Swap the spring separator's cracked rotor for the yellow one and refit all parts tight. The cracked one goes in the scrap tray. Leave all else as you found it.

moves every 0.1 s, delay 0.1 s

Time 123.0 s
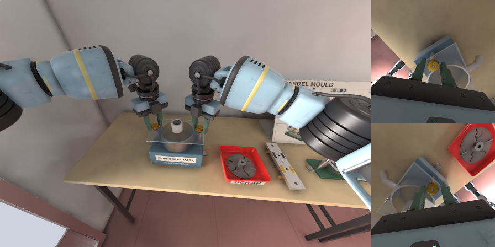C539 R517582341501600500588498452036e573539292 L470580344501600501561499579036e412524292 E502539

R500500500500444501500 L500500500500444501500
R500500500499444500500 L500500500500445500500
R500500500499456500464 L500500500500456500464e502492498
R500500500500475500500 L500500499500475500500
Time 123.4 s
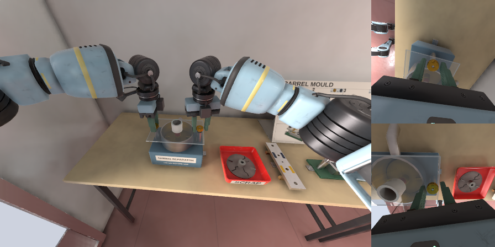C539 R517582341501600500597499524036e573540292 L470580344501600501493499600036e413522292 E502539

hold
R500500500500502500500 L501500500500501500500
R500500500500516500500 L501500500500516500500
R500500500500535500500 L501500500500535500500
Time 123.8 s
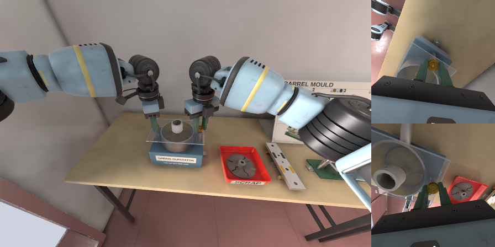C539 R517582341501600500590499543025e574540292 L470580344501600501472499596025e413520292 E502539

R500500500500548500500 L501500500500547500500
R500500500500551500500 L501500500500550500500
R501500500500552499500 L501500500500551500500
R501500500500552499500 L501500499499551499500
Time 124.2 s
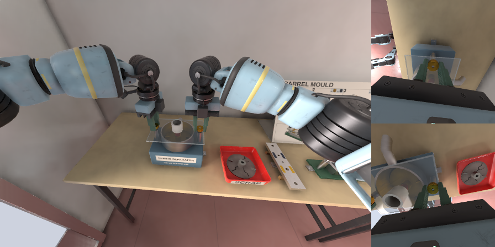C539 R517582341501600499596499472025e574540292 L470580344500600501541499591025e412524292 E502539

R501500500500552499500 L501500499499552499500
R501500500500551499500 L500500499500552500500e499504501
R501500500500551499500 L500500499500551500500
R501500500500552499500e499494500 L500500499500551500500
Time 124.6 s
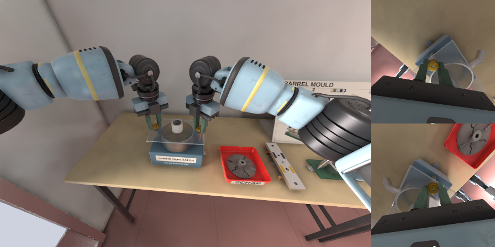C539 R517582341500600500557499418025e574540292 L470580344500600501589499546025e412525293 E502539

R502500500500552499500 L500500499500551500500
R502500500500552499500 L500500499499552500500
R502500499500552499500 L500500499499551500500
R502500499500552499500 L500500499499551499500
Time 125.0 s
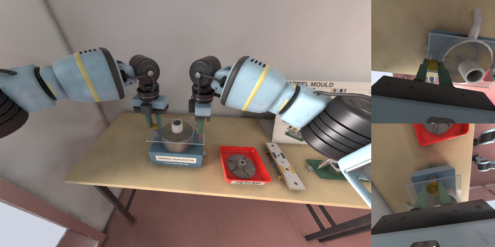C539 R517582341500600500473500404025e574539292 L470580344500600501593500463025e412528293 E502539

R502500499500552499500 L499500499499550499500e499501500
R501500499500552499500 L499500499500550500500
R501500499499552499500 L499500499500551500500
R501500499499552499500 L499500500500551500500
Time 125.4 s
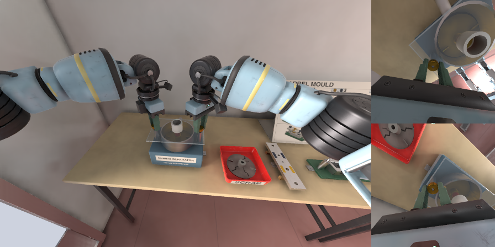C539 R517581341500600500413500451025e574538292 L470580344501600501542501409025e411529293 E502539

R501500498499552499500 L499500500500550500500
R501500498500552499500 L499500500500550500500
R501500498499551499500 L499500500500551500500
R501500498499552499500 L499500500500551500500
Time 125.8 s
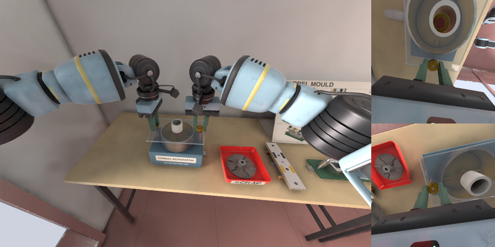C539 R517581341500600500402500517025e574538292 L470580344501600501478501403025e411531294 E502539

R500500498500553499500 L499500500500552500500
R500500499500553499500 L499500500500553500500e500500500
R500500499500542500500 L500500500499542500500
R501500499500522500500 L500500499499521500500
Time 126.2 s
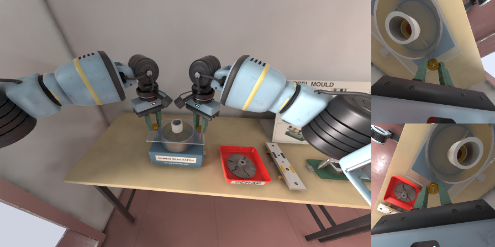C539 R517581341501600500440501580027e574538292 L470580344501600501417501444028e411532294 E502539

hold
hold
L500500499500523500500
L500500500500542500500
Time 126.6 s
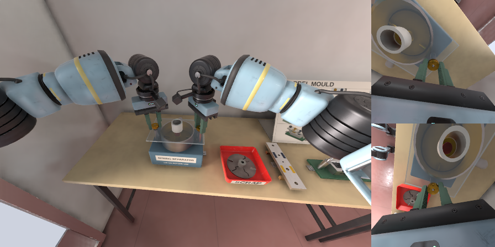C539 R517581341501600500456500590027e574538292 L470580344501600500407501465026e411533294 E502539

L500500500500531500500
L500500499500513500500
hold
hold
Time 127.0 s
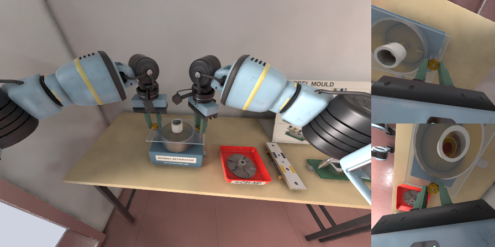C539 R517581341501600500456500590027e574538292 L470580344501600500400501499026e411533294 E502539

R501500499499501500512 L500500499500502500513
hold
hold
hold
